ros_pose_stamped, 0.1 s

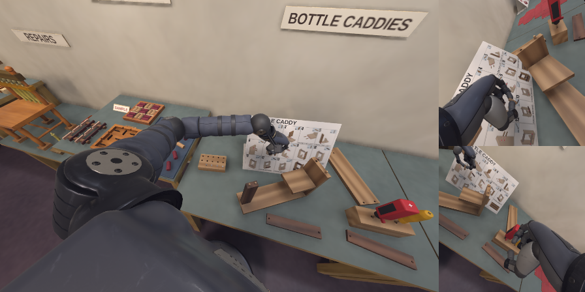R 468 -361 315, 0 1 -100, 88 48 1, 7, tips 18 31 106, 18 63 108, 7 44 74, -10 40 66, -21 39 59. L 574 109 189, 2 -4 -100, -83 56 -4, 0, tips 18 -38 106, 19 -57 107, 7 -45 62, -10 -42 56, -22 -42 51. Base. Head 40 51. Camera 109 49 726, 48 41 -77, 64 -77 0
right_pose: {position: {x: 0.4682, y: -0.3611, z: 0.3146}, orientation: {x: -0.510, y: -0.860, z: -0.003, w: 0.000}}
right_gripper: {position: 0.0071}
right_thumb: {thumb_x: 0.0176, thumb_y: 0.0313, thumb_z: 0.1064}
right_index: {index_x: 0.0179, index_y: 0.0630, index_z: 0.1076}
right_middle: {middle_x: 0.0065, middle_y: 0.0438, middle_z: 0.0742}
right_ring: {ring_x: -0.0098, ring_y: 0.0400, ring_z: 0.0662}
right_little: {little_x: -0.0215, little_y: 0.0392, little_z: 0.0593}
left_pose: {position: {x: 0.5738, y: 0.1088, z: 0.1887}, orientation: {x: -0.471, y: 0.882, z: -0.022, w: 0.000}}
left_gripper: {position: 0.0000}
left_thumb: {thumb_x: 0.0176, thumb_y: -0.0382, thumb_z: 0.1055}
left_index: {index_x: 0.0185, index_y: -0.0571, index_z: 0.1071}
left_middle: {middle_x: 0.0065, middle_y: -0.0452, middle_z: 0.0623}
left_ring: {ring_x: -0.0099, ring_y: -0.0422, ring_z: 0.0561}
left_little: {little_x: -0.0218, little_y: -0.0416, little_z: 0.0507}
base: {forward: 0.0000, left: 0.0000, turn_left: 0.000}
head: {pan: 0.699, tilt: 0.886}

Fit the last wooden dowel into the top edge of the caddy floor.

right_pose: {position: {x: 0.4681, y: -0.3610, z: 0.3143}, orientation: {x: -0.510, y: -0.860, z: -0.004, w: 0.001}}
right_thumb: {thumb_x: 0.0177, thumb_y: 0.0312, thumb_z: 0.1064}
right_index: {index_x: 0.0179, index_y: 0.0620, index_z: 0.1075}
right_middle: {middle_x: 0.0057, middle_y: 0.0438, middle_z: 0.0738}
right_ring: {ring_x: -0.0098, ring_y: 0.0400, ring_z: 0.0659}
right_little: {little_x: -0.0211, little_y: 0.0392, little_z: 0.0591}
left_pose: {position: {x: 0.5932, y: 0.0635, z: 0.2052}, orientation: {x: -0.453, y: 0.891, z: -0.018, w: -0.002}}
left_gripper: {position: 0.0002}
left_thumb: {thumb_x: 0.0180, thumb_y: -0.0417, thumb_z: 0.1037}
left_index: {index_x: 0.0193, index_y: -0.0546, index_z: 0.1057}
left_middle: {middle_x: 0.0066, middle_y: -0.0453, middle_z: 0.0622}
left_ring: {ring_x: -0.0100, ring_y: -0.0424, ring_z: 0.0560}
left_little: {little_x: -0.0215, little_y: -0.0416, little_z: 0.0506}
head: {pan: 0.697, tilt: 0.887}
